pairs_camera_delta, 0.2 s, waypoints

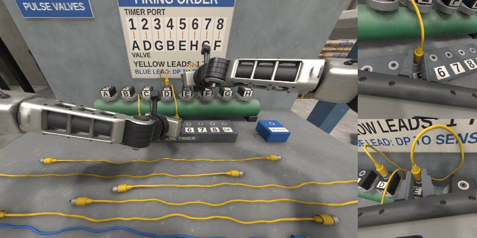R 38 -156 537, -32 -14 94, 94 -20 29, 16. L -11 4 474, 38 -11 92, 91 22 -34, 16. Base. Head 0 32. Camera 328, 0 -85 -53

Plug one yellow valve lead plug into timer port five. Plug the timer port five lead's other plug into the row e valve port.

R: position x=+0 y=+17 z=+12 rotation rx=-2.0 ry=+0.3 rz=-0.4 grip=-16 | L: position x=+0 y=+13 z=+10 rotation rx=-1.8 ry=-0.2 rz=+0.4 grip=-16 | base forward=+0 left=+0 turn_left=+0.0
